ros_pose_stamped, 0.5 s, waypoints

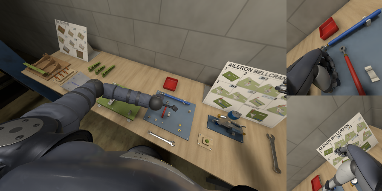R 462 -384 359, 58 69 -43, 63 -72 -29, 96, tips 15 -12 123, 21 106 124, 4 106 125, -13 107 122, -28 104 102. L 470 9 -4, 0 -1 -100, -100 4 0, 5, tips 17 -32 106, 18 -60 108, 6 -43 74, -10 -40 66, -21 -39 59. Base. Head 17 56. Camera 118 20 612, 54 16 -83, 29 -96 0
right_pose: {position: {x: 0.4616, y: -0.3840, z: 0.3586}, orientation: {x: -0.815, y: -0.225, z: -0.440, w: 0.301}}
right_gripper: {position: 0.0960}
right_thumb: {thumb_x: 0.0149, thumb_y: -0.0120, thumb_z: 0.1231}
right_index: {index_x: 0.0211, index_y: 0.1056, index_z: 0.1242}
right_middle: {middle_x: 0.0039, middle_y: 0.1063, middle_z: 0.1253}
right_ring: {ring_x: -0.0125, ring_y: 0.1067, ring_z: 0.1216}
right_little: {little_x: -0.0282, little_y: 0.1044, little_z: 0.1022}
left_pose: {position: {x: 0.4701, y: 0.0094, z: -0.0042}, orientation: {x: 0.692, y: -0.722, z: 0.003, w: 0.001}}
left_gripper: {position: 0.0048}
left_thumb: {thumb_x: 0.0174, thumb_y: -0.0319, thumb_z: 0.1065}
left_index: {index_x: 0.0184, index_y: -0.0600, index_z: 0.1076}
left_middle: {middle_x: 0.0062, middle_y: -0.0432, middle_z: 0.0737}
left_ring: {ring_x: -0.0098, ring_y: -0.0402, ring_z: 0.0660}
left_little: {little_x: -0.0213, little_y: -0.0393, little_z: 0.0594}
base: {forward: 0.0000, left: 0.0000, turn_left: 0.000}
head: {pan: 0.293, tilt: 0.972}

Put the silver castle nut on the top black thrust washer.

right_pose: {position: {x: 0.4617, y: -0.3838, z: 0.3584}, orientation: {x: -0.815, y: -0.225, z: -0.440, w: 0.301}}
left_pose: {position: {x: 0.4702, y: 0.0094, z: -0.0046}, orientation: {x: 0.695, y: -0.719, z: 0.000, w: 0.000}}
left_gripper: {position: 0.0000}
left_thumb: {thumb_x: 0.0183, thumb_y: -0.0358, thumb_z: 0.1051}
left_index: {index_x: 0.0193, index_y: -0.0545, index_z: 0.1062}
left_middle: {middle_x: 0.0063, middle_y: -0.0432, middle_z: 0.0717}
left_ring: {ring_x: -0.0098, ring_y: -0.0402, ring_z: 0.0640}
left_little: {little_x: -0.0206, little_y: -0.0383, little_z: 0.0584}
base: {forward: -0.0001, left: 0.0000, turn_left: 0.000}
head: {pan: 0.300, tilt: 0.967}
